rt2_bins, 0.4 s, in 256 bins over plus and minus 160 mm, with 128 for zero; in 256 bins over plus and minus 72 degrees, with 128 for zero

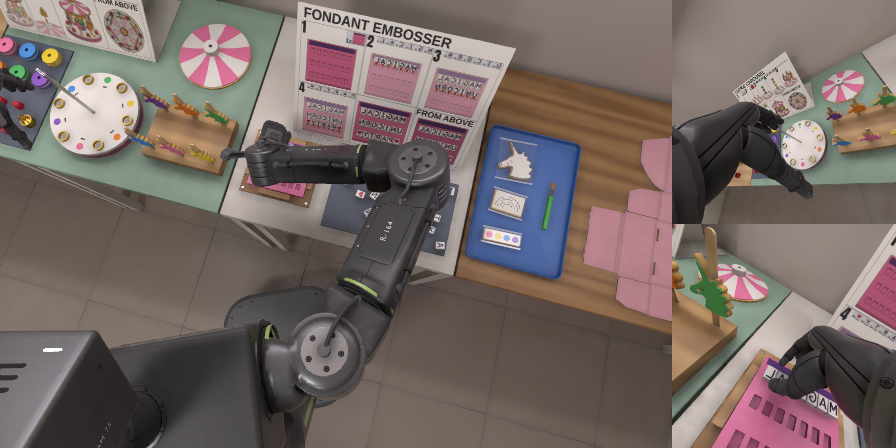R 529 -126 52, 12 25 -96, 91 -41 1, 12, tips 13 22 105, 13 57 105, 6 37 54, -8 35 48, -18 34 44. L 511 205 349, 0 0 -100, -100 0 0, 81, tips 13 10 103, 18 -89 104, 3 -90 105, -11 -90 102, -24 -88 86. Base. Camera 140 -239 909, 20 -2 -98, -17 -99 -1

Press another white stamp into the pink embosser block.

0 93 69 142 122 131 148 217 128 128 128 128 128 128 127 128 131 128 128 131 129 127 131 128 128 128 128 128 128 0 128 128 128 128 128 128 128 128 128 128 128 128 128 128 128 128 128 128
